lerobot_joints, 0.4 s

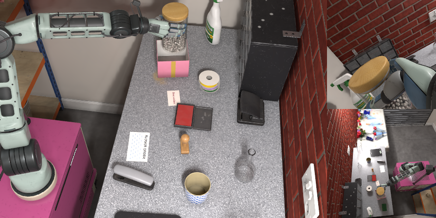R joints 70 -26 94 97 45 7 59, 790 411 1164, 45 83 -33, 88 -47 0, 81, tips 11 -9 103, 17 95 100, 2 95 103, -12 93 101, -23 87 86. Camera 927 -736 2094, -9 61 -79, 99 15 -1
{"j1.pos": 69.6, "j2.pos": -25.8, "j3.pos": 93.9, "j4.pos": 97.5, "j5.pos": 44.8, "j6.pos": 7.2, "j7.pos": 58.9, "grip.pos": 100, "thumb_x.pos": 10.5, "thumb_y.pos": -8.8, "thumb_z.pos": 103.1, "index_x.pos": 16.5, "index_y.pos": 95.5, "index_z.pos": 99.9, "middle_x.pos": 1.7, "middle_y.pos": 94.6, "middle_z.pos": 102.7, "ring_x.pos": -11.6, "ring_y.pos": 93.3, "ring_z.pos": 100.8, "little_x.pos": -23.5, "little_y.pos": 87.5, "little_z.pos": 86.0}

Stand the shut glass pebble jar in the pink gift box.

{"j1.pos": 68.8, "j2.pos": -24.4, "j3.pos": 95.7, "j4.pos": 100.1, "j5.pos": 44.9, "j6.pos": 2.8, "j7.pos": 58.1, "grip.pos": 95, "thumb_x.pos": 15.1, "thumb_y.pos": 25.1, "thumb_z.pos": 104.1, "index_x.pos": 16.6, "index_y.pos": 79.5, "index_z.pos": 104.9, "middle_x.pos": 3.7, "middle_y.pos": 78.6, "middle_z.pos": 104.7, "ring_x.pos": -10.6, "ring_y.pos": 81.3, "ring_z.pos": 103.8, "little_x.pos": -23.7, "little_y.pos": 88.4, "little_z.pos": 85.0}
